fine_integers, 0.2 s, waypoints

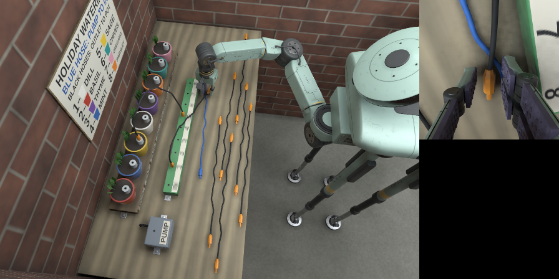R 723 -187 30, -1 -4 -100, 96 -29 0, 28. Base. Camera 601 621 1131, 6 -45 -89, -99 -13 0
72311,-18710,2971,25031,18567,-512,2773,0,0,0

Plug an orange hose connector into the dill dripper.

72291,-18654,2437,25030,18557,-497,2774,-1,-24,0
